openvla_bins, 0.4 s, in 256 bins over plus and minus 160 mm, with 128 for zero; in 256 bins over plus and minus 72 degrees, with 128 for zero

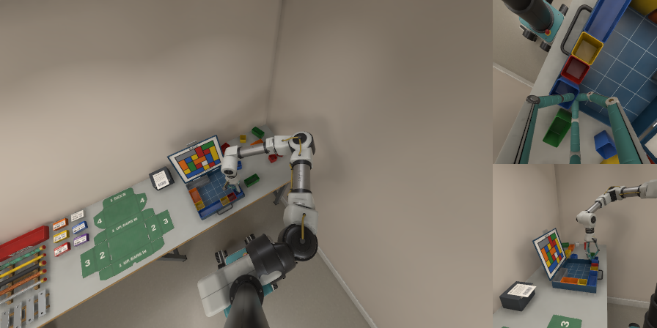R -66 155 1133, 6 50 86, -50 -73 46, 0, tips 0 -7 199, 4 3 199, -4 3 199. Base. Head -25 60. Camera 1985, 0 -49 -87

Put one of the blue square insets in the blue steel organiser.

129 133 135 126 125 130 21 128 128 128 128 128 128 128 128 128 128 128 128 128 128
